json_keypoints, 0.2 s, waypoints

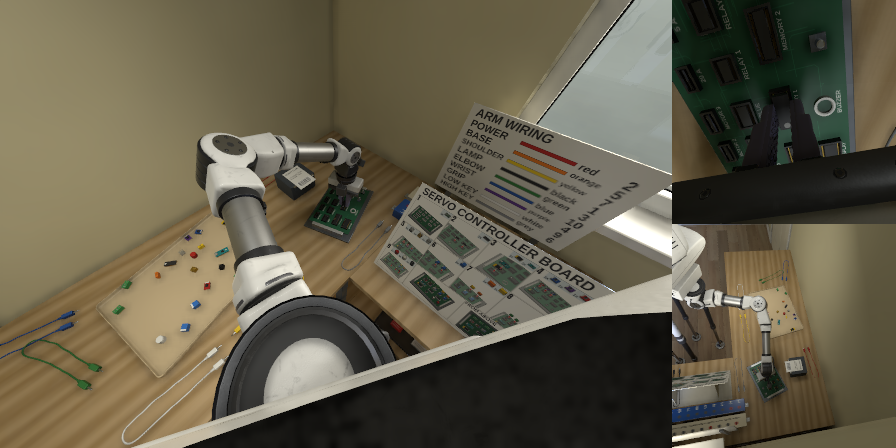R 761 -193 49, 0 0 -100, -64 -77 0, 13. Base. Head -15 55. Camera 239 -19 688, 56 -15 -82, -26 -97 0
{"arm": {"points": [761.5, -192.7, 169.0, 771.8, -179.8, 49.0, 750.3, -205.3, 49.0]}, "base": [0.0, 0.0, 0.000], "head": [-0.262, 0.959]}

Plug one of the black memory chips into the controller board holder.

{"arm": {"points": [761.4, -192.9, 161.2, 767.4, -184.9, 41.2, 754.6, -200.2, 41.2]}}
